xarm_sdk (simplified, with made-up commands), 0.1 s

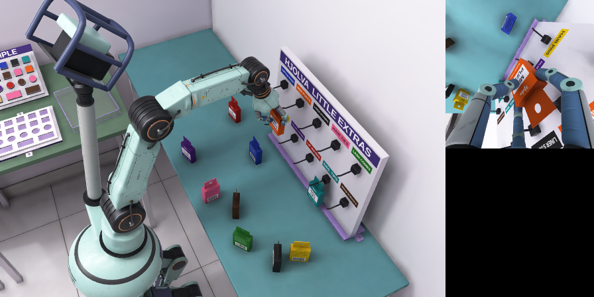R 546 57 1142, 34 1 -94, 94 0 34, 46, tips 0 -10 147, 38 18 148, -38 18 148. Base. Camera -35 -839 2231, 26 59 -76, 91 -42 -2
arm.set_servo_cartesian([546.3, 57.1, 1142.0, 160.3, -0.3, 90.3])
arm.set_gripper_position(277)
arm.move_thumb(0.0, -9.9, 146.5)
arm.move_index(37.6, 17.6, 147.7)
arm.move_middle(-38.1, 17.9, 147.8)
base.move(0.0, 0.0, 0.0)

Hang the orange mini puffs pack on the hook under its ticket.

arm.set_servo_cartesian([548.9, 57.1, 1140.8, 160.3, -0.3, 90.4])
arm.set_gripper_position(190)
arm.move_index(22.7, 14.2, 144.5)
arm.move_middle(-22.9, 15.1, 145.4)
base.move(0.1, 0.0, 0.0)
